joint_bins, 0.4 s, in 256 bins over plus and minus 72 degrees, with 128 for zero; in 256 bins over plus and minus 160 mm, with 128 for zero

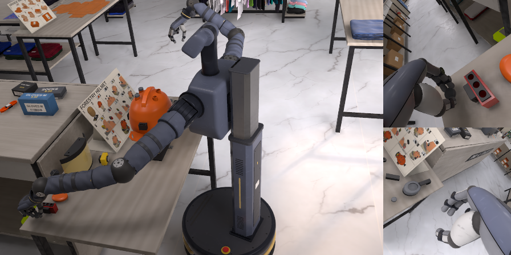R joints 98 74 -65 79 106 -91 -30, 512 -458 327, 0 0 -100, 76 64 0, 33, tips 15 23 124, 24 70 125, 7 71 125, -10 40 66, -21 40 59. L joints 36 76 -36 52 95 -46 -21, 504 727 42, 3 1 -100, -97 -26 -3, 15, tips 14 -31 124, 24 -60 125, 6 -62 125, -10 -42 56, -22 -42 51. Torso joints 595. Base. Camera -665 1247 1163, 46 -67 -58, -86 -50 -9

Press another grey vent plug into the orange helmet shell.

128 128 128 128 128 128 128 86 128 128 128 128 128 128 128 128 128 128 128 128 128 128 128 137 140 136 142 134 103 115 0 128 125 127 128 130 127 128 130 127 127 127 127 128 128 128 128 128 128 128
